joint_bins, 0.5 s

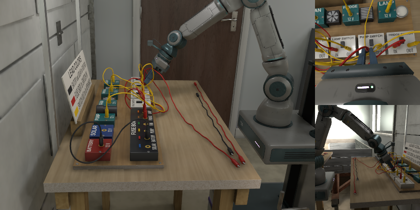R joints 28 18 11 112 26 19 -42, 607 -145 854, 57 1 -82, 2 -100 0, 11. Torso joints 329. Base. Camera 672 1223 1266, -8 -93 -36, -100 7 3

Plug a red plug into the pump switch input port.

120 130 124 126 124 127 136 0 128 128 128 128
